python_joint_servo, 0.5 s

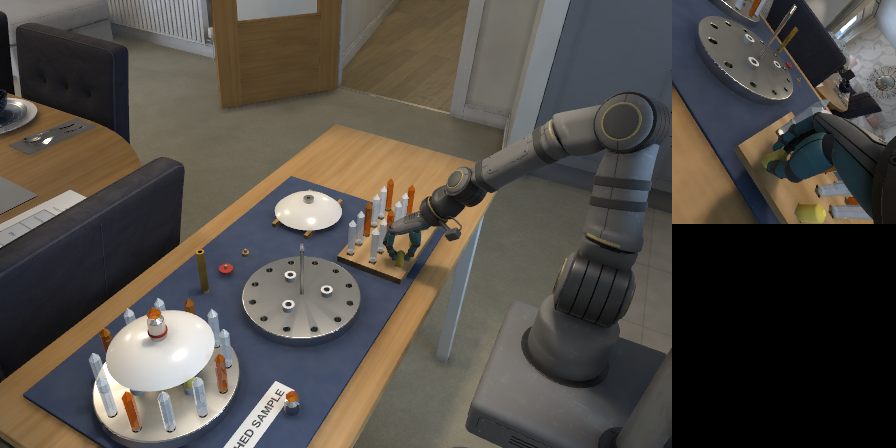R joints -88 -21 -113 132 29 13 -72, 419 -103 875, 0 0 -100, 97 24 0, 13, tips 13 26 105, 19 51 105, 5 52 105. Torso joints 509. Base. Camera 143 774 1607, 36 -72 -59, -88 -47 4
arm.servo_j([-1.543, -0.364, -1.979, 2.310, 0.500, 0.226, -1.254])
arm.gripper.move(0.013)
arm.move_thumb(0.013, 0.026, 0.105)
arm.move_index(0.019, 0.051, 0.105)
arm.move_middle(0.005, 0.052, 0.105)
torso.move(0.509)
base.move(0.000, 0.000, 0.000)

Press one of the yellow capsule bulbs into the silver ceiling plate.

arm.servo_j([-1.408, -0.264, -1.841, 2.296, 0.555, 0.325, -1.242])
arm.gripper.move(0.000)
arm.move_thumb(0.013, 0.034, 0.102)
arm.move_index(0.019, 0.047, 0.104)
arm.move_middle(0.005, 0.048, 0.103)
